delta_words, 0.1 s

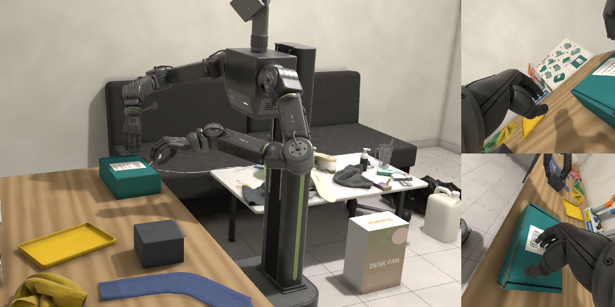R -325 598 1880, -3 99 14, 13 14 -98, 51, tips 13 8 105, 18 71 105, 3 71 106, -10 71 102, -23 72 92. L -222 566 1658, -62 77 -18, 73 64 22, 18, tips 13 -24 104, 17 -54 105, 3 -54 105, -10 -55 102, -23 -57 92. Base. Camera 1499, 1 31 95, 100 -3 0

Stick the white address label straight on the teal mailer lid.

R left 26 up 22 away 52 tipnear 3 cw 8 close 1t500500500i499500500m499499499r500500500l500500500 L away 1 open 1i500501500r500501500l500501500 B500500500
